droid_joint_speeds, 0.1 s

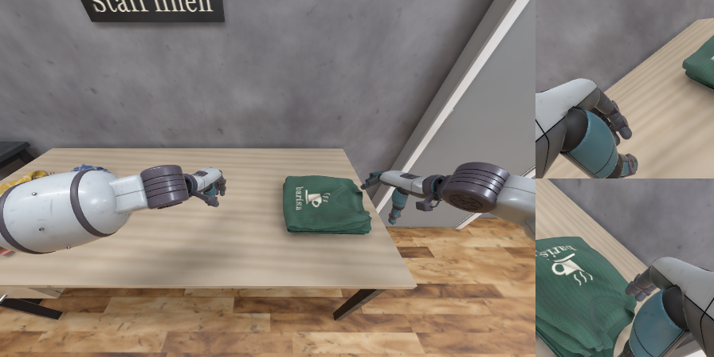R joints 57 87 -49 127 53 -42 38, 596 -384 972, 13 2 -99, 96 27 13, 119, tips 22 -14 152, 30 129 154, 6 130 155. L joints 84 63 -76 134 31 -68 67, 616 178 970, 16 -3 -99, -97 17 -16, 24, tips 21 -36 154, 30 -80 154, 6 -81 154. Torso joints 482. Base. Head 0 43. Camera 198 0 1451, 73 0 -68, 0 -100 0

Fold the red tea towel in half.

[0.00, -0.01, 0.00, 0.01, -0.01, -0.02, 0.01, 0.00, 0.000, 0.000, 0.000, 0.000, 0.000, 0.000, 0.000, 0.000, 0.000, 0.00, 0.01, 0.00, 0.00, 0.00, 0.02, 0.00, 0.80, 0.000, 0.000, 0.000, 0.000, 0.000, 0.000, 0.000, 0.000, 0.000, 0.000, -0.010, 0.120, 0.00, 0.00, 0.00]
